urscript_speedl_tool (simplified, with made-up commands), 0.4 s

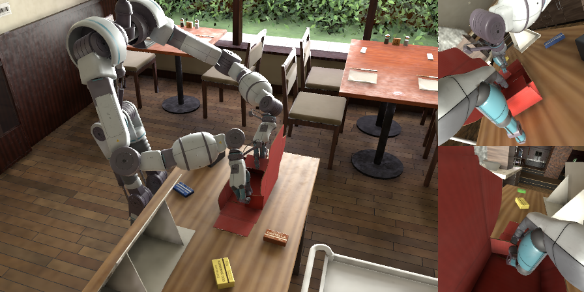R 108 1065 1236, 35 93 -12, -35 1 -94, 0, tips 24 50 132, 28 69 134, 9 56 79. L 181 1039 1481, 6 97 -25, 35 22 91, 84, tips 21 12 152, 21 -130 152, 8 -54 93. Base. Camera 1111, -1 54 84, 100 1 0

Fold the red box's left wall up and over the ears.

right: speedl(in_tool([0.000, 0.000, 0.000, 0.00, 0.00, 0.00]), a=5)
right: rq_move(254)
right: set_thumb([0.000, 0.000, 0.000])
right: set_index([0.000, 0.000, 0.000])
right: set_middle([0.000, 0.000, 0.000])
left: speedl(in_tool([-0.005, -0.010, 0.004, 0.03, 0.01, 0.04]), a=5)
left: rq_move(114)
left: set_thumb([0.000, -0.028, 0.007])
left: set_index([0.000, 0.042, 0.010])
left: set_middle([0.000, 0.002, -0.007])
set_base([0.000, 0.000, 0.000])
